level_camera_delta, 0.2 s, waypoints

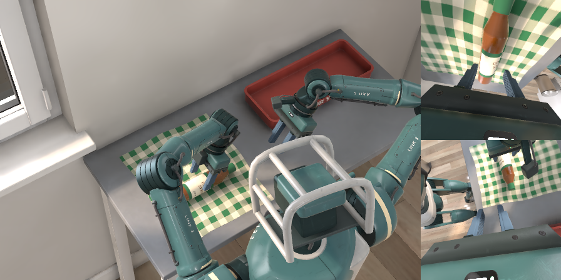R 189 1504 1100, -42 87 -26, -52 1 86, 30. L -15 1614 1064, -28 94 -17, 53 0 -85, 57. Base. Camera 1686, 1 80 59, 100 -1 0

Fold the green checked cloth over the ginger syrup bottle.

R489530485507499489500 L494497470504500493497 B500500500
